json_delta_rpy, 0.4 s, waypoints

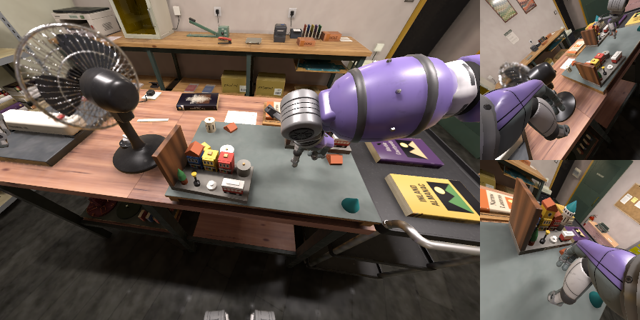R 458 -192 110, 3 -1 -100, 49 -87 2, 54, tips 15 12 124, 24 81 125, 6 81 126, -10 40 66. L 330 431 283, 0 0 -100, -87 49 0, 29, tips 15 -24 124, 24 -68 125, 6 -70 125, -10 -40 66. Base. Head 0 49. Camera 141 0 465, 66 0 -75, 0 -100 0

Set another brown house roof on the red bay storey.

{"right": {"position": {"x": 50.5, "y": -134.4, "z": -17.6}, "rotation": {"roll": -0.8, "pitch": 1.6, "yaw": -29.1}, "index": {"index_x": 0.0, "index_y": -0.6, "index_z": 0.0}, "middle": {"middle_x": 0.0, "middle_y": -0.3, "middle_z": 0.0}, "ring": {"ring_x": 0.0, "ring_y": 0.0, "ring_z": 0.1}}, "left": {"position": {"x": 0.2, "y": 0.0, "z": -0.2}, "thumb": {"thumb_x": -0.2, "thumb_y": 0.3, "thumb_z": 0.0}, "index": {"index_x": 0.5, "index_y": -0.2, "index_z": 0.0}, "middle": {"middle_x": 0.0, "middle_y": -0.8, "middle_z": 0.0}, "ring": {"ring_x": 0.0, "ring_y": 0.0, "ring_z": 0.1}}}
